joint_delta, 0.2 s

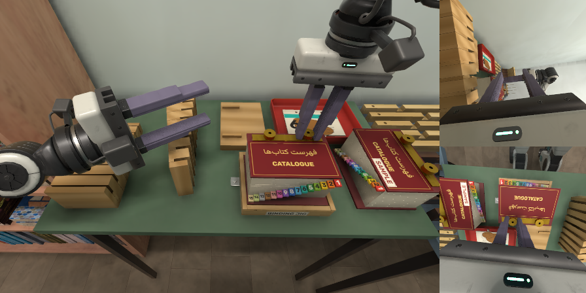R joints 112 42 -97 105 -73 92 -111, 431 -174 127, 0 0 -100, 10 99 0, 22. L joints 94 68 -114 137 109 18 58, 425 33 196, 49 -87 0, 0 0 100, 56. Torso joints 255. Base. Head 0 50. Camera 147 0 420, 64 0 -77, 0 -100 0

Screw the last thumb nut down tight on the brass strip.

R515499481501508488791478 L499500500500499500500500 B500500500
